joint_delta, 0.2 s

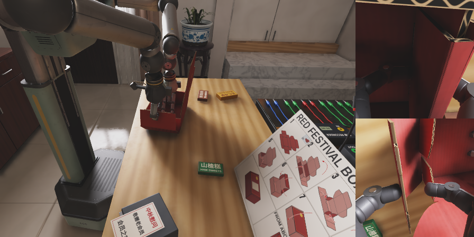R joints 104 45 -118 118 -57 3 73, 457 -158 131, 1 22 -98, 4 97 22, 26, tips 0 -25 129, 23 97 134, 0 19 131, -23 99 132. L joints 86 21 -117 101 -68 -14 78, 465 117 11, 7 10 -99, 4 99 10, 5, tips 0 13 127, 23 -103 128, 0 -9 128, -23 -100 131. Torso joints 733. Base. Camera 618 -817 586, -10 81 -58, 99 15 3

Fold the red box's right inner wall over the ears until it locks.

R472648500496588563361503t500498500i500506494m500504500r500502498 L490473489475484497512495t500488495i500506505m500517491r500507506 T499 B500500500
